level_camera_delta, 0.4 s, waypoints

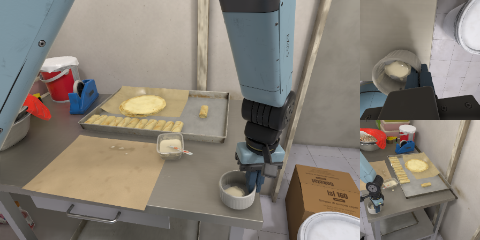R 170 422 388, 0 100 0, 100 0 4, 7. Camera 471, -2 50 87, 100 4 0

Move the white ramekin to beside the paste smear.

R501514493500500500493
